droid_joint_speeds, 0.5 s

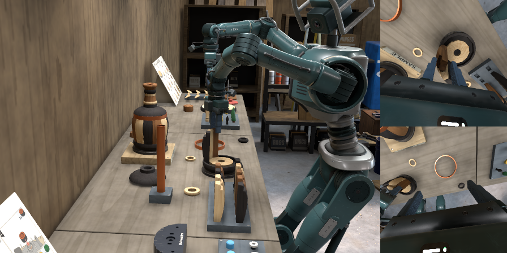R joints 130 47 -122 95 -64 88 -140, 468 -268 309, -1 0 -100, 0 -100 0, 110. L joints 112 5 -120 90 114 -64 105, 434 -20 159, 0 0 -100, -51 86 0, 34. Torso joints 414. Base. Camera 416 1632 634, 7 -96 -27, -100 -8 2

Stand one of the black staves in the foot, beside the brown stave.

[0.00, 0.00, 0.00, 0.00, 0.00, 0.00, 0.00, 0.00, 0.09, 0.08, 0.08, 0.06, 0.05, -0.10, -0.07, 0.69, 0.000, 0.000, 0.000, 0.000]
